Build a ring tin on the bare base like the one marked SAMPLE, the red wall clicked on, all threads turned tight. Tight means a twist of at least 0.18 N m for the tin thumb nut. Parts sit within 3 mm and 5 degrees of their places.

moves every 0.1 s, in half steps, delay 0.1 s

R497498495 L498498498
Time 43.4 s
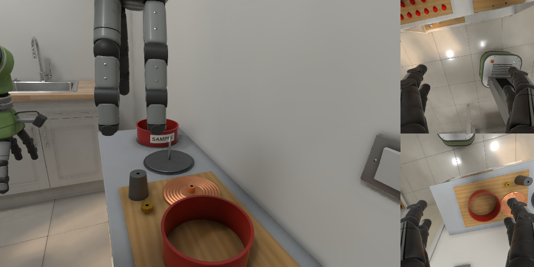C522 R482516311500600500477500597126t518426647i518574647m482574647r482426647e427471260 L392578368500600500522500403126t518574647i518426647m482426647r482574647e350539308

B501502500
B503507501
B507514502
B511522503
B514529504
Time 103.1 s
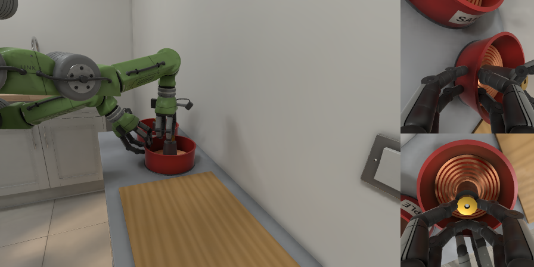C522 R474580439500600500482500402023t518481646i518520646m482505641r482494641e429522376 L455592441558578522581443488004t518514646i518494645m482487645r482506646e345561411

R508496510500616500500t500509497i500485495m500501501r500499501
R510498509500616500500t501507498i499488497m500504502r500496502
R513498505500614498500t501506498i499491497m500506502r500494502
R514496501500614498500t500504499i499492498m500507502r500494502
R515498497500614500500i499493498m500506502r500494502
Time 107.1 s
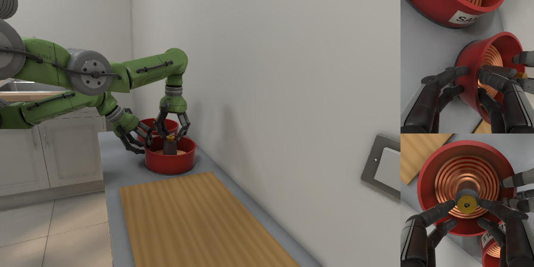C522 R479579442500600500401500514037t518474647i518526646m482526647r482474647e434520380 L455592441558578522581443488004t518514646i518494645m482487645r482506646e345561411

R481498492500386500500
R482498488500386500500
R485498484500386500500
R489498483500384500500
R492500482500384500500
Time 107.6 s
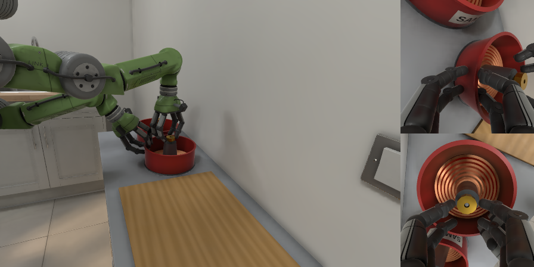C522 R474579441500600500439500420037t518474647i518526646m482526647r482474647e430521377 L455592441558578522581443488004t518514646i518494645m482487645r482506646e345561411

R496500481500386500500
R499498479500386500500
R502496480500386500500
R506498483500384500500e501482488 Le496502499
R510498484500384500500
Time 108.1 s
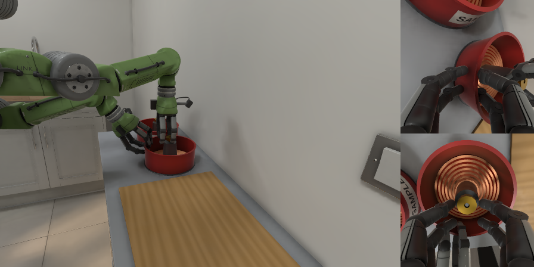C522 R474579436500600500540500408037t518474647i518526646m482526647r482474647e429521374 L455592441558578522581443488004t518514646i518494645m482487645r482506646e345561411

R509500486500388500500
R510498490500398500500
R510498492500412500500
R507498495500446500500
hold
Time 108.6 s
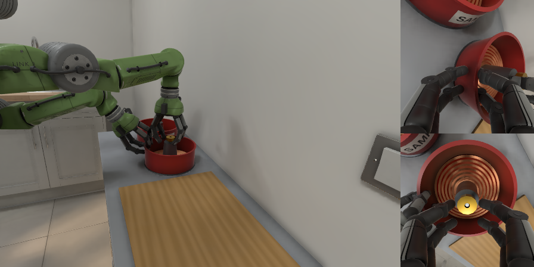C522 R477579434500600500598500481037t518474647i518526646m482526647r482474647e430516372 L455592441558578522581443488004t518514646i518494645m482487645r482506646e345561411

R498498498
hold
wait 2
R497498497502502500500t500506500i500495500m500495500r500505500 Li499521488m499521489r499483491
R497500497502506500500
R497500497500514500500t500506500m500495500r500505500
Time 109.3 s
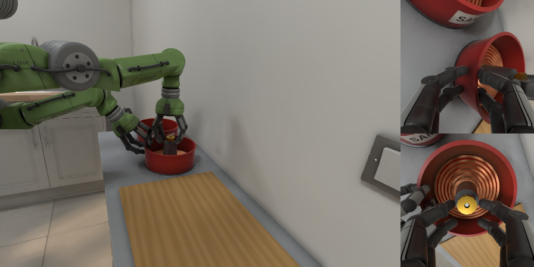C522 R477579434500600500599500489035t518475647i518526646m482525647r482474647e430516372 L455592441558578522581443488004t518514646i518494645m482487645r482506646e345561411

R494498499500528500500t500502500i500499500m500498500r500501500
R490498500500554500500t500514494i500481493m500481492r500518493
R487498503500580500500t500525488i500465483m500466483r500534483
R487498505500600500500t500527486i500463480m500466480r500535481
R488496509500610500500t500524489i500467484m500482491r500518491
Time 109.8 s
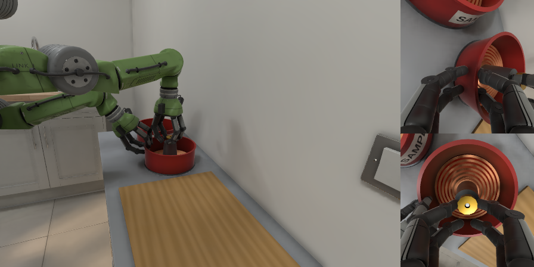C522 R476580434500600500588500452024t518481646i518521646m482507641r482492641e430518372 L455592441558578522581443488004t518514646i518494645m482487645r482506646e345561411

R489496512500614498500t500519493i500474490m500491497r500510497
R493496513500614498500t500514495i500480493m500496500r500504499
R495496513500614500500t500511497i500484495m500500501r500500501
R499496514500614500500t500508497i500488496m500503501r500497501
R503498513500614498500t500507498i500491498m500505502r500495502 Li499521489m499521490r499483492
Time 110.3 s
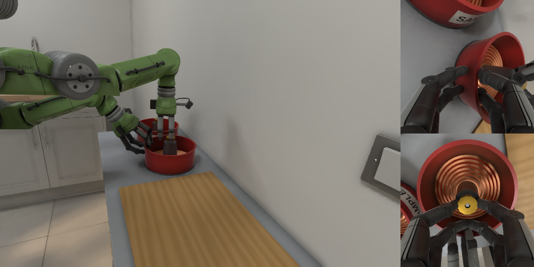C522 R474580438500600499503499400024t518481646i518521646m482506642r482493642e429521375 L455592441558578522581443488004t518514646i518494645m482487645r482506646e345561411

R506498512500614498500t500505498i500493498m500507502r500494502 Li499521489m499521490r499483492
R508496510502614500500t501505499i500494499m500507503r500493503 Li499521488m499521489r499483491
R511498507502616500500t501504499i500495499m500506502r500494502 Li499520489m499521490r499483491
R514498503500616500500i500496499 Li499520489m499521490r499483491
R514498501500614500500t500504499m500503501r500497501 Lt501486494i499520489m499521490r499483491
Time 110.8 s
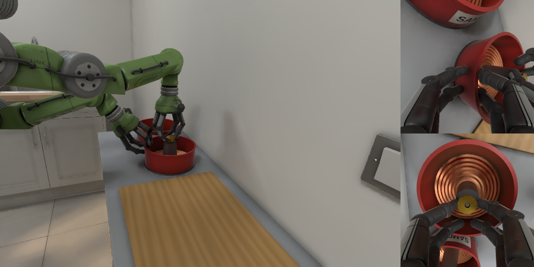C522 R476580442500600500414500448026t518480647i518522647m482514645r482486645e432521379 L455592441558578522581443488004t518514646i518494645m482487645r482506646e345561411

R515498497500614500500t500503499i500497499 Li499520489m499521490r499483491
R513498495500614500500r500498500 Li499520489m499521490r499483491
R512498491500614500500m500502500r500498500 Li499520489m499521490r499483491
R511498488500614500500i500497499 Li499520489m499521490r499483491
R507498485500614500500t500505499i500495499m500498500r500502500 Li499520489m499521490r499483491
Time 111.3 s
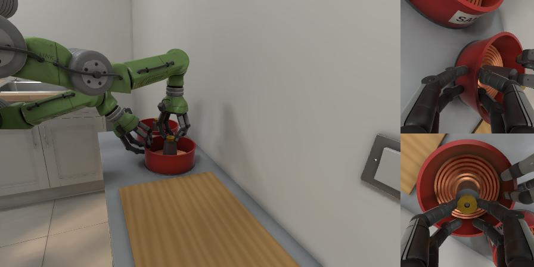C522 R480580442499600500413500549026t518479647i518522647m482517646r482482646e435520380 L455592441558578522581443488004t518514646i518494645m482487645r482506646e345561411

R506498483500614500500t500509497i500490497m500493498r500507498 Li499520489m499521490r499483491
R502498482500616500500t500512496i500486495m500489496r500511496 Li499520489m499521490r499483491
R500498482500616500500t500510496i500489496m500493497r500507497 Li499520489m499521490r499483491
R496498481500614500500t500508498i500492498m500499500r500501500 Li499520489m499520490r499483491
R492498480500614500500t500506498i500494498m500504502r500496502 Li499520489m499520490r499482491
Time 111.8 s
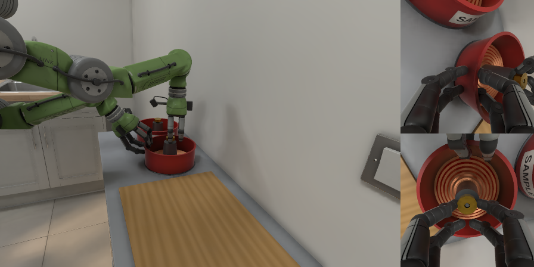C522 R482580438499600500500500600025t518480647i518521646m482509643r482490643e435524377 L455592441558578522581443488004t518514646i518494645m482488645r482506646e345561411

R490498481500614500500t500505499i500495499m500506503r500494503 Li499521489m499520490r499482491
R487498485500610500500t501504499i500495499m500506502r500494502 Li499520489m499520490r499482491
R488498489500590500500t501503499i500496499 Li499520489m499520490r499482491
R490498491500566500500m500503500r500497500 Li499520489m499520490r499482491
R493498494500536500500t500503499i500496499m500502500r500498500 Li499520489m499520490r499482491
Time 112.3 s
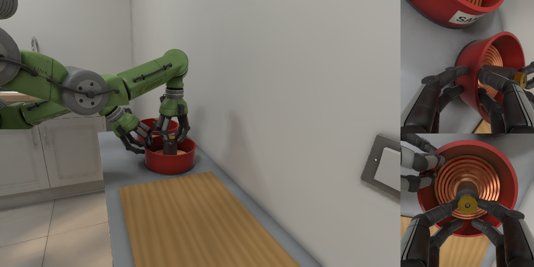C522 R480580434500600501583500555026t518480647i518522647m482515646r482484646e433529374 L455592441558578522581443488004t518514646i518494645m482488645r482506646e345561411

Ri500497499r500498500 Li499520489m499520490r499482491
Ri500496499 Li499520489m499520490r499482491
R498498498500500500500t500505499i500493498m500498500r500502500 Li499520489m499520490r499482491
Rt500506498i500491497m500496499r500505499 Li499520489m499520490r499482491
Rt500507498i500490497m500495499r500506499 Li499520489m499520490r499482491
R498496498500498500500t500505498i500493498m500498499r500503499 Li499520489m499520490r499482491
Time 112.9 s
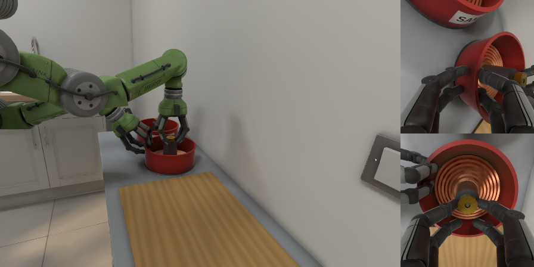C522 R480580434500600500591500541026t518480647i518522647m482515645r482484645e433530374 L455592441558578522581443488004t518514646i518494645m482488645r482506646e345561411

R500496498500494500500t500501499i500498499m500501500r500498500 Li499520489m499520490r499482491
R502496500500486500500t500499500i500501500m500504501r500496501 Li499520489m499520490r499482491
R504496501500462500500t500499500i500502500m500504501r500495501 Li499520489m499520490r499482490
R507496504500434500500t500499500i500503500m500505501r500495501
R509498506500410500500t500498500i500503500m500504500r500495500
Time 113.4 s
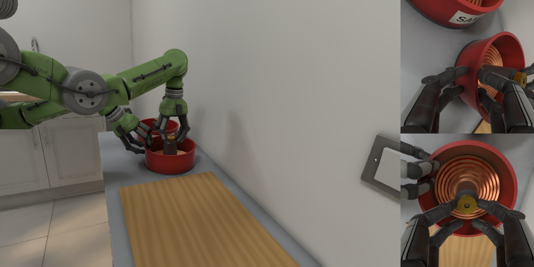C522 R480580435500600500585500553028t518478647i518523646m482516645r482484645e433529374 L455592441558578522581443488004t518514646i518494645m482488645r482506646e345561411

R508498510500394498500t500494500i500505500m500507500r500493500
R506498512502388500500i500503500m500507500
R503498513500386500500i500501500m500506501r500495501
R499498514500386500500t500500499m500504501
R495498515500386500500
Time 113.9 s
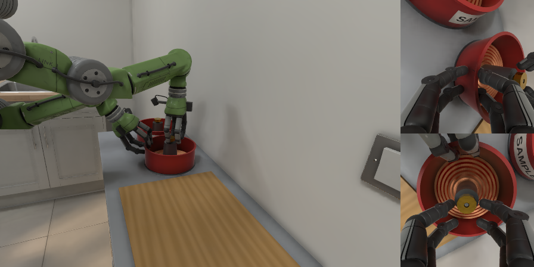C522 R483579438500600500506500600039t518472647i518527646m482524646r482476646e435523377 L455592441558578522581443488004t518514646i518494645m482488645r482506646e345561411

R491498512502386500500
R488498509502386500500r500499500
R484498507500384500500
R482498506500384498500
R483498502502386498500
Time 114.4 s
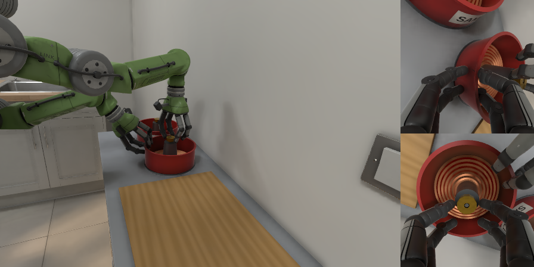C522 R480580442499600500415500553037t518473646i518527646m482526646r482474647e435519380 L455592441558578522581443488004t518514646i518494645m482488645r482506646e345561411

R482498498500386500500
R482498496500386500500
R481498492500386500500
R482498488500384500500
R485498486500384500500
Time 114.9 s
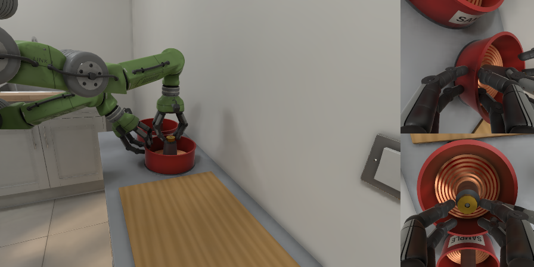C522 R476579442500600500412500452037t518473646i518527646m482526646r482474647e432521379 L455592441558578522581443488004t518514646i518494645m482488645r482506646e345561411

R489500483500386500500
R492500482500386500500
R496498481500386500500
R499498479500386500500
R502498480500386500500
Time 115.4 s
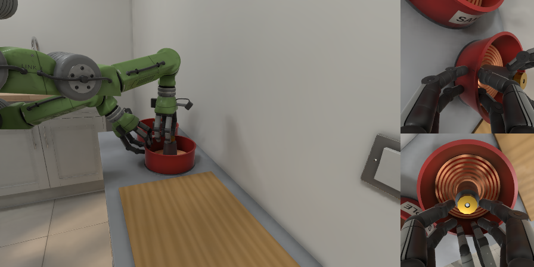C522 R474580439500600500499500400037t518473646i518527646m482526646r482474647e429522375 L455592441558578522581443488004t518514646i518494645m482488645r482506646e345561411

R506498481500386500500
R510498484500384500500
R511498486500386500500e507476495 Le496502499
R510498490500396500500
R510498494500412500500
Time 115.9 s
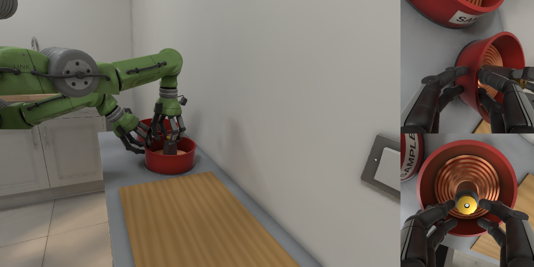C522 R476580435500600500587500450037t518473646i518527646m482526646r482474647e430518372 L455592441558578522581443488004t518514646i518494645m482488645r482506646e345561411

R505498495500448500500
R501498496500482500500
R498498498
hold
Rt500502500i500497500m500498500r500503500
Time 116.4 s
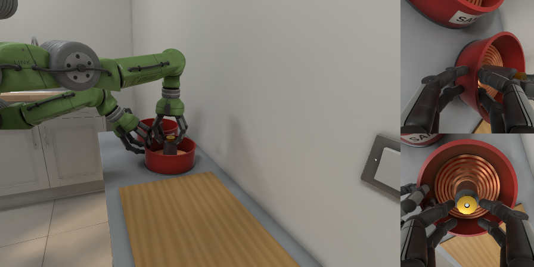C522 R478580434500600500599500490037t518473646i518527646m482526646r482474647e431516373 L455592441558578522581443488004t518514646i518494645m482488645r482506646e346561411

Rt500504500i500495500m500495500r500505500
R497500497502506498500
R495500497502516498500t500504500i500495500m500495500r500505500
R494498499500528500500t500500501i500499500m500499500r500501500
R491498502500554500500t500511496i500483494m500483494r500517494
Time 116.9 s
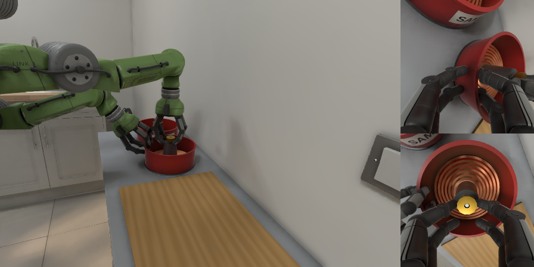C522 R477580434500600501599500484029t518477646i518523647m482521646r482478647e430517372 L455592441558578522581443488004t518514646i518494645m482488645r482506646e346561411

R487498503500580500500t500527488i500462480m500463480r500537480
R485500505500600500500t500538477i500450464m500452465r500548465
R486498509500610500500t500532483i500455471m500470479r500531479
R489498512500614500500t500528486i500459477m500476486r500524486
R491498512500614500500t500522491i500466484m500483492r500517492
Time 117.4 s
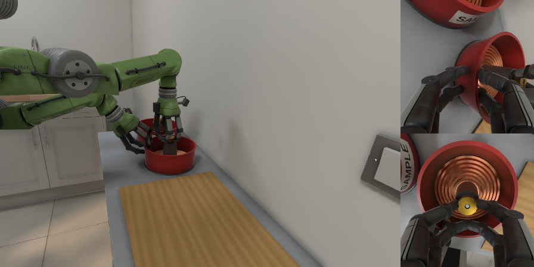C522 R475580436500600500561500421022t518481645i518520645m482504640r482495640e429520373 L455592441558578522581443488004t518514646i518494645m482488645r482506646e346561411

R495496513500614500500t500518493i500471488m500487495r500513495
R497498514500614500500t500515495i500475491m500491497r500509497
R501498515500614498500t500512496i500479493m500495498r500505498
R503498513500614498500t500509498i500484495m500499500r500501500
R508498510502614500500t500507498i500488496m500503501r500498501
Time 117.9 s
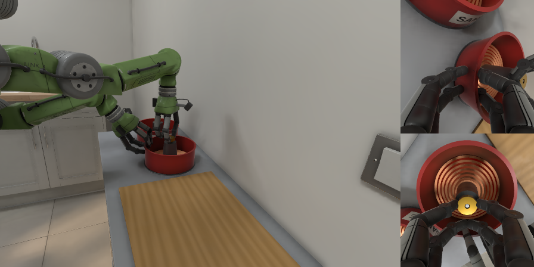C522 R474580440500600499461499408024t518480646i518520646m482506642r482494642e430521377 L455592441558578522581443488004t518514646i518494645m482488645r482506646e345561411

R510498509502614500500t500506499i500491498m500505502r500496502
R513498505500614500500t500505499i500493498m500506502r500494502
R514498503500614500500t500504499i500494499m500506502r500494502
R515500499500616500500t500503499i500495499m500505502r500494502 Li499520489m499519491r499481490
R515498495500614498500m500504501
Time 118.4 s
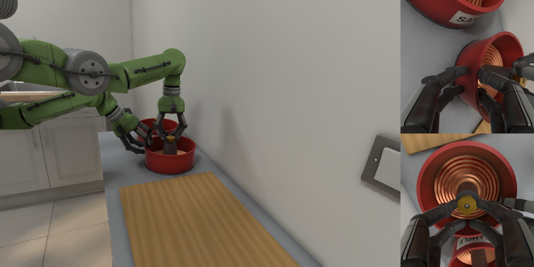C522 R478580443500600499401499488025t518479647i518521647m482512644r482488644e433520380 L455592441558578522581443488004t518514646i518494645m482488645r482506646e345561411

R514498491500614498500t500503499i500496499m500503501r500497501
R513500489502614500500r500498500
R511498486502616500500t500502499i500497499m500502500r500498500
R508498483500616500500
R504500480500614500500t500504499i500494498m500499500r500501500
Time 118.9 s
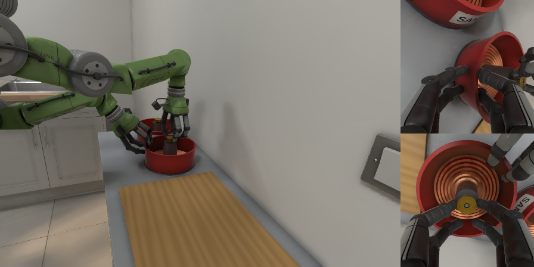C522 R481580441499600500441500581026t518478647i518521647m482516646r482484646e435521379 L455592441558578522581443488004t518514646i518494645m482488645r482506646e346561411

R501500480500614500500t500507498i500490497m500494498r500506498
R497498479500614500500t500512496i500484494m500488496r500512496
R494498480500614500500t501513496i500481493m500486495r500514495
R491498484500614500500t501510496i499484494m500493497r500507497
R489498485500610500500t501507498i499488497m500501501r500499501
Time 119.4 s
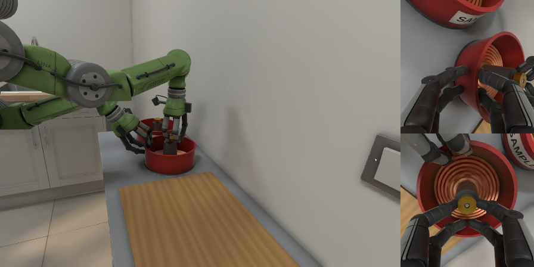C522 R482580437500600500541500591025t518480646i518520647m482507643r482493643e435526376 L455592441558578522581443488004t518514646i518494645m482488645r482506646e345561411

R489498487500592500500t500506498i499491497m500505502r500495502
R490498491500566500500t500505499i499493498m500506502r500494502
R493498494500536500500t500504499i500494498m500506502r500494502
Rt500503499i500495498m500505501r500495501
Rm500504501r500496501
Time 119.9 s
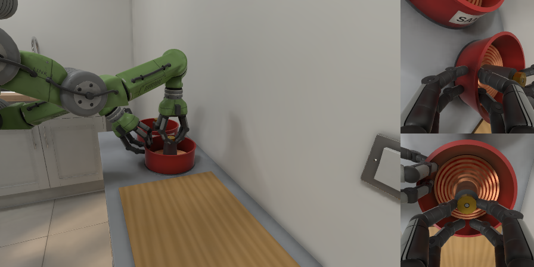C522 R480580434500600500591500541026t519479647i518521647m482512644r482488644e433530374 L455592441558578522581443488004t518514646i518494645m482488645r482506646e346561411

Rt500502499i500496499m500503501r500497501
R498498498i500497500
R498498498500494500500t500501500i500499500m500499500r500501500
R500498498500484500500t500499500i500501500
R504498501500460500500m500500499r500500499
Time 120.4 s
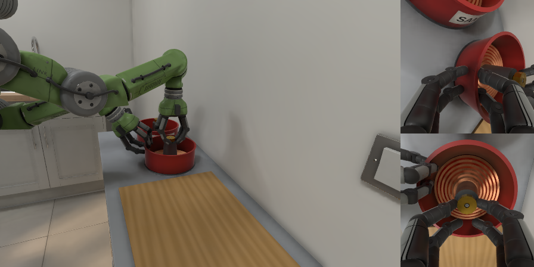C522 R480580434500600500591500542027t519478647i518522647m482515646r482484646e433530374 L455592441558578522581443488004t518514646i518494645m482488645r482506646e346561411

R507498504500436500500t500498500i500502500m500502500r500498500
R509496506500414498500t500497500i500502500m500503500r500497500
R506498508500400498500t500495500i500505500m500508501r500492501
R504498511500396500500i500503500m500509501r500492501
R503498513500394500500t500499500m500508501r500492501
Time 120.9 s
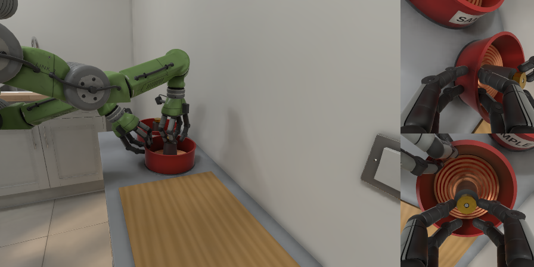C522 R482580436500600500548500588034t519475647i518524647m482518645r482482645e434526376 L455592441558578522581443488004t518514646i518494645m482488645r482506646e346561411

R499498512500394500500
R497498512500394500500
R493498513502392500500
R490498510500392500500
R488498509500394500500m500501501
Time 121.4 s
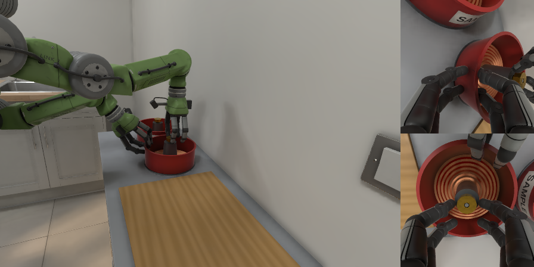C522 R482580440500600500453500588037t519474647i518526647m482525646r482475646e435521379 L455592441558578522581443488004t518514646i518494645m482488645r482506646e345561411

R486496507500394500500
R485498503500394500500m500501500r500499500
R484498500502396500500
R484500498502400500500
R484498496500414500500
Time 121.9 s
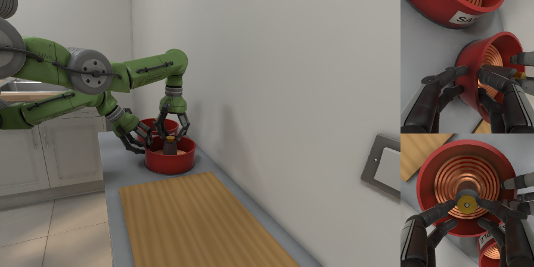C522 R478580443499600500401499510037t519474647i518526647m482526647r482474646e434519380 L455592441558578522581443488004t518514646i518494645m482488645r482506646e346561411

R491498496500448500500
R495498497500480500500
Li499520489m499519491r499481489
hold
Rt500503500i500496500m500498500r500502500
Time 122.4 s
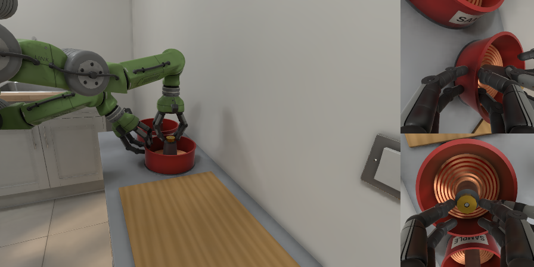C522 R477580443499600499405499468037t519474647i518526647m482526646r482474646e432520380 L455592441558578522581443488004t518514646i518494645m482488645r482506646e346561411

R499498496500504498500t500505500i500494500m500495500r500505500
R501500496500506498500t500505500
R501500496502514500500t500504500i500496500m500495500r500504500
R503498497502528500500t500508497i500488496m500490497r500510497
R507498497500554500500t500524489i500465482m500468485r500532485
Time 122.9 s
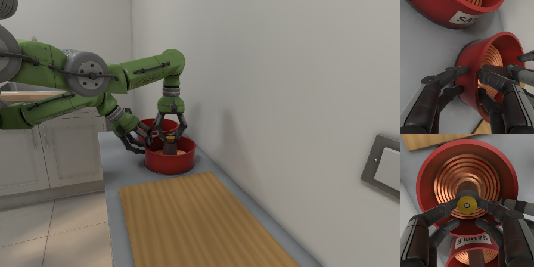C522 R477580443500600500403500477028t519478647i518522647m482521646r482479646e432520379 L455592441558578522581443488004t518514646i518494645m482488645r482506646e346561411

R511498496500582500500t500536479i500451466m500455470r500545470
R513496495500602500500t500532483i500455472m500467479r500533479
R514496491500614500500t500528487i500460478m500480489r500520489
R513496489500620498500t500524490i500465483m500485493r500515493
R510496484500622498500t500521492i500469486m500489495r500512495
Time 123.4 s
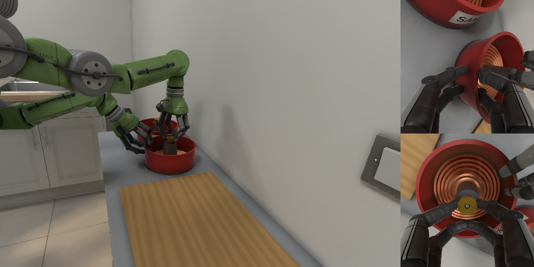C522 R481580442500600500418500558023t518480646i518520646m482505640r482495640e434520380 L455592441558578522581443488004t518514646i518494645m482488645r482506646e346561411

R506496481500620500500t500519494i500472489m500492497r500509497
R504496480500620500500t500516495i500476492m500496499r500505499
R501498480500620500500t500512496i500481494m500500501r500500501
R496498481500620500500t500510496i500485495m500503501r500497501
R492498482500620500500t500508497i500488496m500506502r500494502
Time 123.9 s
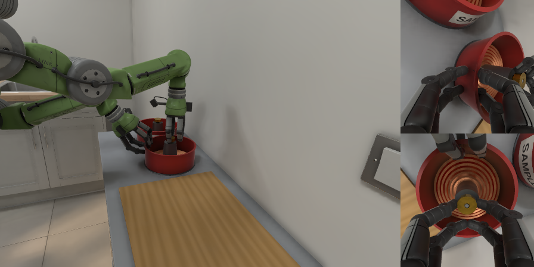C522 R482580438500600500516500599025t518479647i518520647m482507642r482493642e435524377 L455592441558578522581443488004t518514646i518494645m482488645r482506646e346561411

R490498481500616500500t500507498i500491497m500507502r500493502
R489498485500596500500t500506499i500493498m500507503r500493503
R490498490500568500500t500505499i500493498m500506502r500494502
R493498494500536500500i500494498m500505501r500495501
Rt500504499
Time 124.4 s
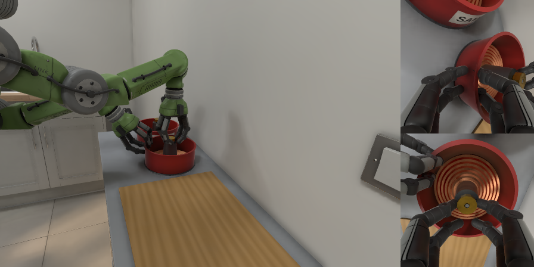C522 R480580435500600500585500553026t518479647i518521647m482515645r482485645e433529374 L455592441558578522581443488004t518514646i518494645m482488645r482506646e346561411

Ri500495499m500503501r500497501
Rt500505498i500493498m500500501r500499500
Rm500498499r500502499
R500498498502494500500t500502499i500498499m500499499r500501499
R500496498502484500500t500499500i500501500m500500499r500499500
R504496501500462500500t500499500i500502500m500503500
